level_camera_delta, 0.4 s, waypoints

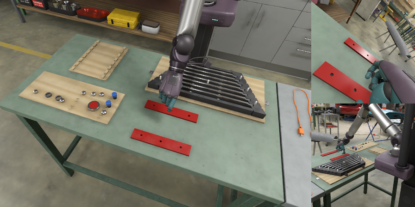R 94 620 509, 0 100 0, -33 0 -94, 32, tips 16 15 108, 16 79 109, 6 43 74, -10 40 66, -22 39 60. Base. Camera 1525, 3 77 63, 100 -4 0

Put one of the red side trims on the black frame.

R500548496500500500501t500500500i500500500m500500500r500500500l500500500
